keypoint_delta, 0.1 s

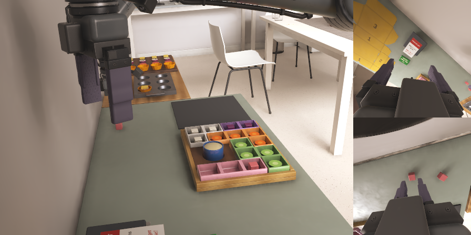R -229 451 1081, 0 100 0, -6 0 100, 31. L -113 180 463, -3 100 -6, -57 3 82, 94. Base. Camera 517, -3 41 91, 100 7 0

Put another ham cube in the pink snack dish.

R500519499 L500500500 B500500500
